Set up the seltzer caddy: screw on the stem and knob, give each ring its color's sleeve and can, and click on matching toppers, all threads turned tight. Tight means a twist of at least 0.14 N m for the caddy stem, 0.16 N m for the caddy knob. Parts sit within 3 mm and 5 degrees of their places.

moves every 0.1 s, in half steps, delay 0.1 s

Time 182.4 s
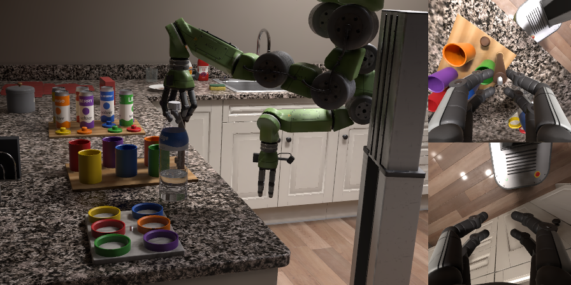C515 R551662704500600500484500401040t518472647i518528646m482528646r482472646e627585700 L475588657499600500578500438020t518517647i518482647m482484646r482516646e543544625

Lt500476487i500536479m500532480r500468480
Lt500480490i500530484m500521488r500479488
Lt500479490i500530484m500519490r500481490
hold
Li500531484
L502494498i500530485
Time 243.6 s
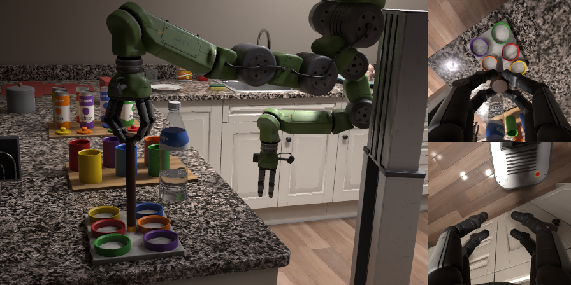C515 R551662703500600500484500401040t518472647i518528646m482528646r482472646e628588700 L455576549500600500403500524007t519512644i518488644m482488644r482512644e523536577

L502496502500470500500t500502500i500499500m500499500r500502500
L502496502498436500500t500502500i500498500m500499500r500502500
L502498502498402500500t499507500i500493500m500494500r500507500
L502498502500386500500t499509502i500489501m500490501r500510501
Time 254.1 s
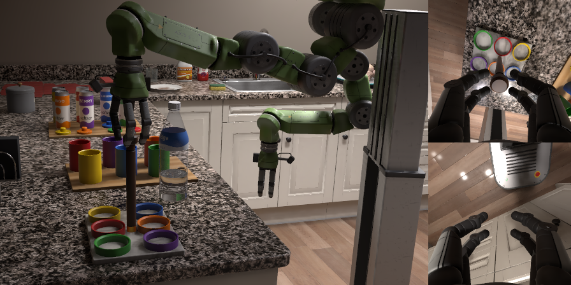C515 R551662703500600500484500401040t518472647i518528646m482528646r482472646e628589700 L454576549500600501448500586035t519525646i518475647m482475647r482525647e525528577

L504498502
Lt500495500i500506500m500506500r500495500
L504498502500502500500t500490500i500511500m500511500r500489500
L502498502500506500500t500496499i500506498m500507498r500494498
L502498502500508500500t500487495i500520492m500520492r500480492
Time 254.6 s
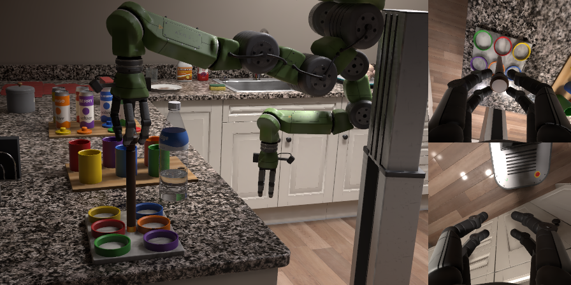C515 R551662703500600500484500401040t518472647i518528646m482528646r482472646e628589700 L455576549500600501449500586021t519518646i518481647m482482647r482518647e525528577

L502498502498518502500t500497500i500503500m500503500r500497500
L502498502500536502500t500495499i500508498m500510497r500491498
L502498502500562500500t500486494i500523489m500524489r500476489
Re498498500 L502500500500590500500t500478487i500535478m500535478r500465478e492522497
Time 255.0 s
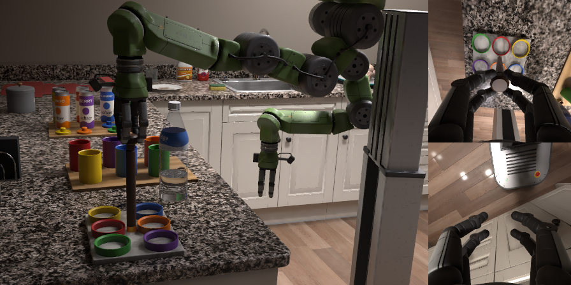C515 R552662703500600500484500401040t518472647i518528646m482528646r482472646e628589700 L455576549500600500474500597008t519512644i518488645m482489645r482512645e525530577

L500498502500608500500t499484492i500526486m500525486r500474485
L502498502500614500500t499491496i500518491m500517491r500480490
L502498504500616500500i500519491m500518491e496508500
L502498502500616500500t498489495i500520490m500519490r500478489
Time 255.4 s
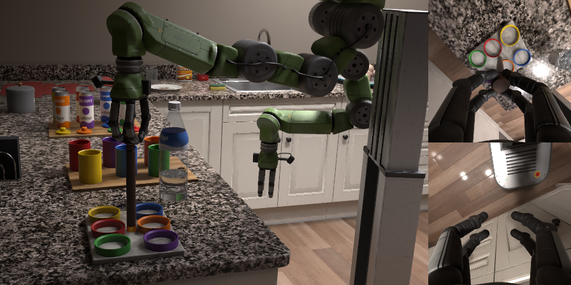C515 R551662703500600500484500401040t518472647i518528646m482528646r482472646e628588700 L455576549500600500552500586006t520511644i518489644m482490644r482512644e524534577

L502498502500614500500t498490495i500519490m500518491r500479489e496502500
L502498502500614500500t498491496i500518491m500517492r500480490e498498500
L504498502500616500500e498498500
L504498502500616500500i500517492m500516492r500481491e498502500
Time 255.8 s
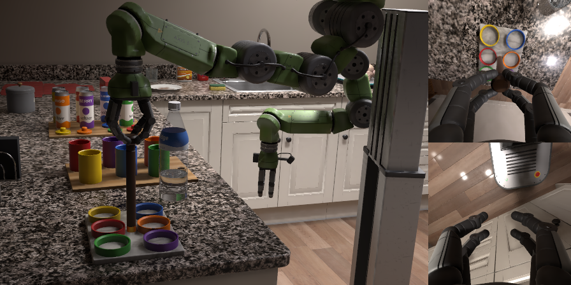C515 R552662703500600500484500401040t518472647i518528646m482528646r482472646e628588700 L454576549500600500595500530006t519511644i518489644m482490644r482512644e524534577

L502498502500616500500e496500500
L502498502500614500500t499492496i500516492m500515492r500482491e496498500
L504498502500614500500m500514493e498500500
L504498500500614500500r501482492e498498500
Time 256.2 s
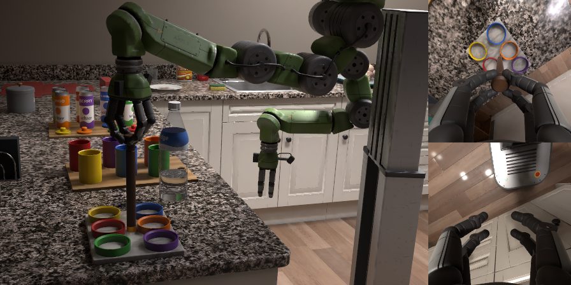C515 R551662703500600500484500401040t518472647i518528646m482528646r482472646e628588700 L454576550500600500586500449006t519511644i518489644m482490644r482512645e523534577

L502498500500616500500r501482491e498500500
L502498500500616500500m501515493e496500500
L502498500500616500500i501517491r501480490e500502500
L502498500500616500500e498498500
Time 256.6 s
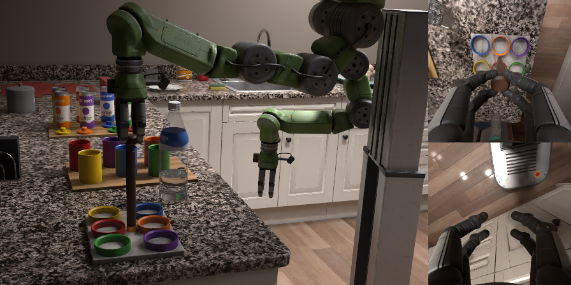C515 R552662703500600500484500401040t518472647i518528646m482528646r482472646e628588700 L454576550500600500520500402006t520511644i518489644m482490644r482512644e523534577

L502498500500614500500e498500500
L502498500500614500500i501518491m501516492r501481490e500500500
L502498500500616500500e500500500
L502498500500616500500
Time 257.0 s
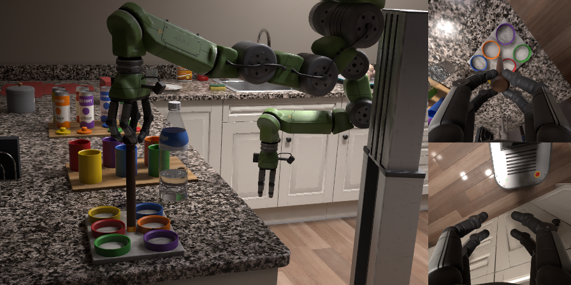C515 R552662703500600500484500401040t518472647i518528646m482528646r482472646e628588700 L455576550500600500441500419006t520511644i518489644m482490644r482512644e524534577

L500498500500616500500e498504500
L500498500500614502500t498491496i501519490m501517491r501480490e500498500
L500498500500606502500i501518491m501517491r501480490
L500498500500590500500i501519490m501517491r501480490
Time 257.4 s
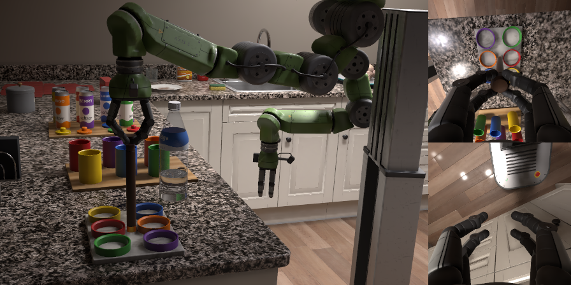C515 R552662703500600500484500401040t518472647i518528646m482528646r482472646e628588700 L455576550500600500401500488006t519511644i518489644m482490644r482512644e524535577

L500498502500564500500i501519490m501518491r501480490
hold
L500498502500508502500
hold
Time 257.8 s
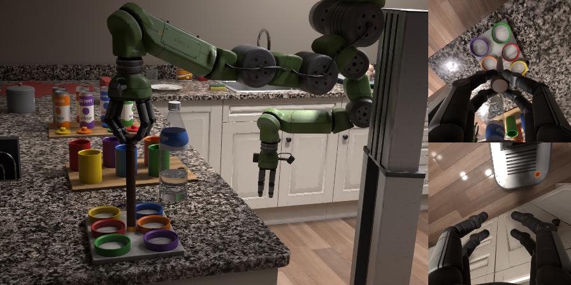C515 R552662703500600500484500401040t518472647i518528646m482528646r482472646e628588700 L455576549500600500403500525006t519511644i518489644m482489644r482512644e523536577

hold
L500498502500496500500t499495498i501510495m501509496r501489495
L500496502500492500500t500499500i500501500m500501500r500499500
L500496502500484500500t500501500i500499500m500499500r500501500
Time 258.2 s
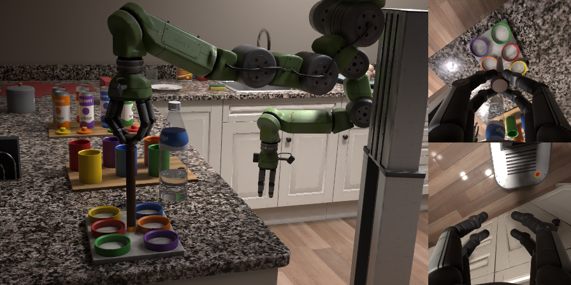C515 R552662703500600500484500401040t518472647i518528646m482528646r482472646e628588700 L455576549500600500403500524008t519512644i518488644m482488644r482512644e523536577

L500496502500470500500t500502500i500499500m500499500r500502500
L502498502500436500500t500503500i500499500m500499500r500502500
L502498500500402502500t500503500i500498500m500499500r500502500
L504498502500386502500t499509501i500491500m500491500r500509501
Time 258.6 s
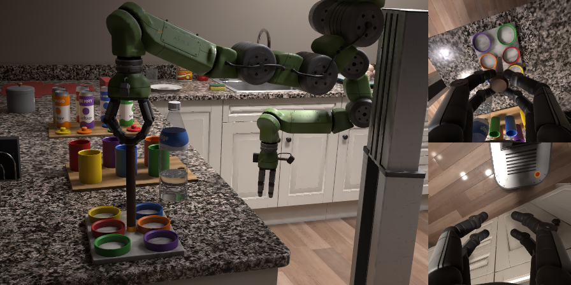C515 R551662703500600500484500401040t518472647i518528646m482528646r482472646e628588700 L454576549500600500400500491012t519514644i518486645m482485645r482515645e523535577

L502498502500382500500t499509502i500488501m500489501r500512501
L502500502500382500500t499507502m500490501r500509502
L502498502500382500500t500504501i500495501m500496501r500504501e498492500
L504498502500384500500i500499501e496502500
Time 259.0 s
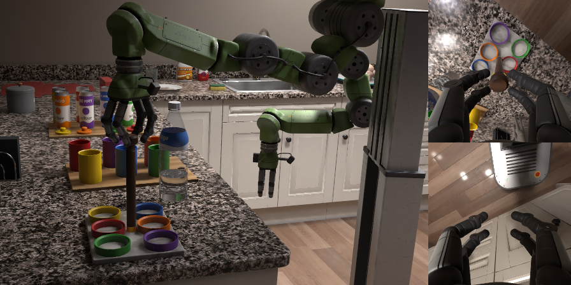C515 R551662703500600500484500401040t518472647i518528646m482528646r482472646e628588700 L454576549500600500450500413033t518524646i518474646m482474646r482526646e525530577

L504498502500384500500e498502500
L504496500500382500500e496498500
L504498502500380500500e496500500
L502496502500382500500e496498500
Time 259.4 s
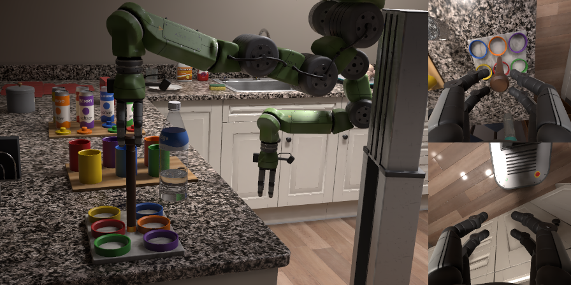C515 R551662703500600500484500401040t518472647i518528646m482528646r482472646e628588700 L455576549500600500522500402035t519525646i518474647m482474646r482526646e525530577

L502498502500382500500e498498500
L502498500500382500500e498500500
L504498500498382500500e500500500
L504498502498384500500e498500500
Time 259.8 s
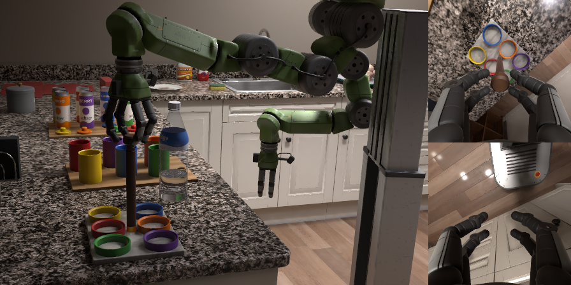C515 R551662703500600500484500401040t518472647i518528646m482528646r482472646e628588700 L454576549500600500588500453034t519525646i518475647m482474646r482526646e524530577

L502498502500384500500e500500500
L502498502500382502500e498500500
L502498500500382502500e498500500
L504500502500382500500e498502500
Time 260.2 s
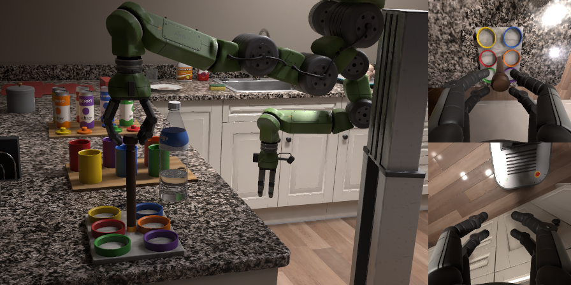C515 R551662703500600500484500401040t518472647i518528646m482528646r482472646e628588700 L454576549500600500594500535034t519525646i518475647m482474646r482526646e524530577

L504498502500382500500e500500500
L504496502500382500500e498500500
L502498502500382500500
L502498502500382500500e502496500
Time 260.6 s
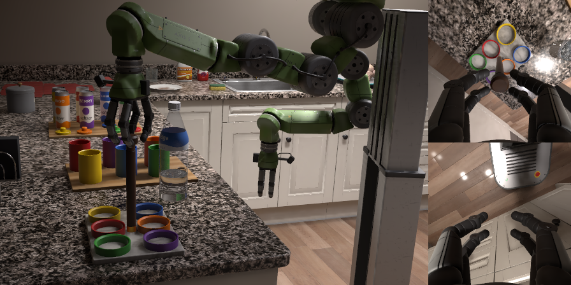C515 R551662703500600500484500401040t518472647i518528646m482528646r482472646e628588700 L454576549501600501525499597034t519525646i518475647m482474646r482526646e525529577

Re500498500 L502496502498386502500e500508500
L504498500498400500500
L504498502500420500500
L504500502500452500500e502494500
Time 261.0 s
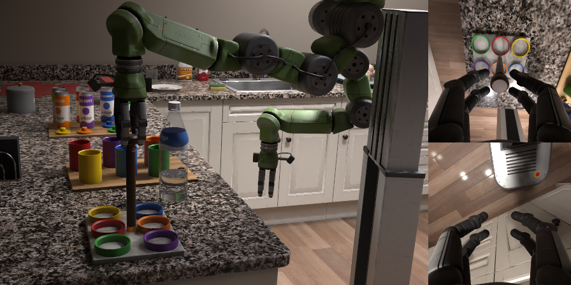C515 R551662703500600500484500401040t518472647i518528646m482528646r482472646e628588700 L454576549500600500460500592034t519525646i518475647m482474646r482526646e525529577

hold
hold
hold
L502498502500502500500t500498500i500503500m500502500r500497500
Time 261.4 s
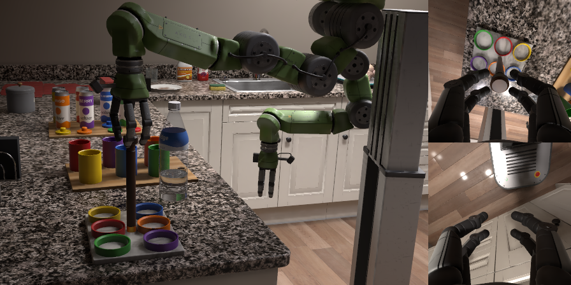C515 R551662703500600500484500401040t518472647i518528646m482528646r482472646e628588700 L455576549500600500448500585034t519525646i518475647m482474646r482526646e525528577

L502498502500504500500t500493500i500508500m500508500r500492500
L502498502500508502500t500497500i500502500m500503500r500498500
L504498502500512502500t500492498i500513496m500513496r500488496
L504498500500528500500t500499500i500502500m500502500r500498500
